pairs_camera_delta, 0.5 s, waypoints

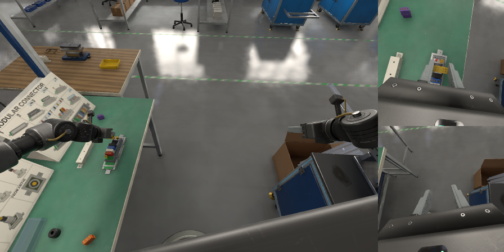R 402 8 610, -11 1 99, 98 -14 11, 50. L -407 37 849, 4 7 100, 100 5 -5, 33. Base. Head -11 52. Camera 828, 0 -62 -79

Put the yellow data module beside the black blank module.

R: position x=+1 y=+0 z=+0 | L: position x=+0 y=+11 z=+12 grip=-33 | base forward=+0 left=+0 turn_left=+0.0
